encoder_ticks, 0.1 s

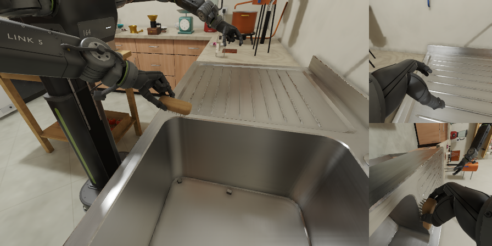R joints 97 78 -127 135 26 -19 -8, 432 -192 965, 69 -3 -72, 4 100 0, 28, tips 12 17 104, 19 57 105, 1 58 104, -9 36 47, -18 35 43. L joints 105 73 -122 103 56 -25 98, 589 331 1023, 32 -56 -77, -87 -50 0, 71, tips 13 2 104, 20 -81 105, 6 -80 106, -8 -34 55, -18 -33 50. Torso joints 766. Camera 592 -592 1203, -21 78 -58, 97 25 -2
3154,2932,605,3583,2348,1830,1962,28,12,17,104,19,57,105,1,58,104,-9,36,47,-18,35,43,3246,2874,660,3216,2684,1759,3158,71,13,2,104,20,-81,105,6,-80,106,-8,-34,55,-18,-33,50,766

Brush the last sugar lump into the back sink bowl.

3134,2949,667,3517,2377,1804,1994,13,16,61,82,17,34,95,4,36,94,-9,36,47,-18,35,43,3245,2874,660,3216,2683,1760,3159,71,13,2,104,20,-81,105,6,-81,106,-8,-34,55,-18,-33,50,766
